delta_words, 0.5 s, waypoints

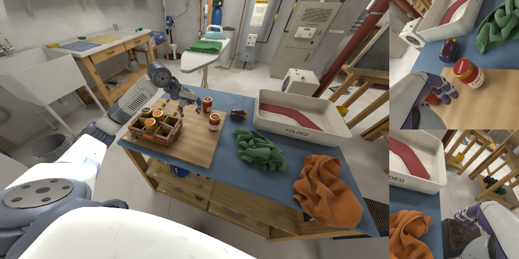R 518 299 160, 0 100 0, 76 0 65, 96, tips 15 -12 123, 21 106 124, 4 106 125, -13 107 122, -28 104 102. L -21 397 471, -1 100 1, -91 0 -41, 63, tips 15 -8 124, 24 -86 126, 6 -86 125, -10 -40 66, -21 -39 60. Camera 542, 0 74 68, 100 0 0

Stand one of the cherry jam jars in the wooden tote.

R right 0 tipaway 0 L right 126 down 16 away 19 tipaway 0 close 1t500500500i500500500m500500500r500500500l500500500
